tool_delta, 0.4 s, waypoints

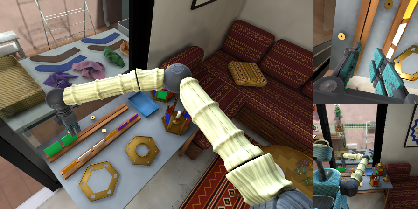R -320 793 445, 1 100 0, 73 -1 -68, 29. Base. Camera 948, 10 77 63, 99 -13 0

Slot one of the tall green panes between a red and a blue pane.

R471479512501500500500 B500500500
